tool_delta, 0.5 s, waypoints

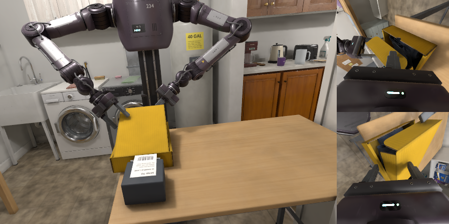R -240 311 770, 63 77 -11, 75 -63 -18, 83. L -93 303 856, -71 58 -39, 66 74 -10, 0. Base. Camera 436, -3 35 94, 100 8 0

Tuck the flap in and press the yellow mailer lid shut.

R499498500516494490500 L502511509500500500501 B500500500
